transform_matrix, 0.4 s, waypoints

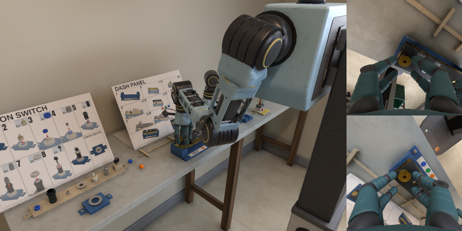R 446 -135 903, 4 5 -100, -75 66 0, 29, tips 19 -22 131, 19 23 131, -19 23 131, -19 -22 131. L 423 41 903, -5 -3 -100, 45 -89 0, 27, tips 19 22 131, 19 -22 131, -19 -22 131, -19 22 131. Base. Camera -182 717 1454, 63 -64 -44, -71 -71 1
right matrix: -0.658 -0.752 0.039 0.446 -0.750 0.659 0.051 -0.135 -0.064 0.004 -0.998 0.903; gripper: 0.029; thumb: 0.019 -0.022 0.131; index: 0.019 0.023 0.131; middle: -0.019 0.023 0.131; ring: -0.019 -0.022 0.131
left matrix: 0.892 0.449 -0.052 0.423 0.448 -0.893 -0.029 0.041 -0.060 0.003 -0.998 0.903; gripper: 0.027; thumb: 0.019 0.022 0.131; index: 0.019 -0.022 0.131; middle: -0.019 -0.022 0.131; ring: -0.019 0.022 0.131
base: 0.000 0.000 0.000

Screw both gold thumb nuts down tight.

right matrix: -0.658 -0.752 0.040 0.446 -0.750 0.660 0.050 -0.135 -0.064 0.003 -0.998 0.905; gripper: 0.023; thumb: 0.019 -0.019 0.130; index: 0.019 0.018 0.130; middle: -0.019 0.018 0.130; ring: -0.019 -0.018 0.130
left matrix: 0.892 0.449 -0.052 0.423 0.448 -0.893 -0.029 0.042 -0.059 0.002 -0.998 0.905; gripper: 0.021; thumb: 0.019 0.018 0.130; index: 0.019 -0.016 0.129; middle: -0.019 -0.016 0.129; ring: -0.019 0.016 0.130
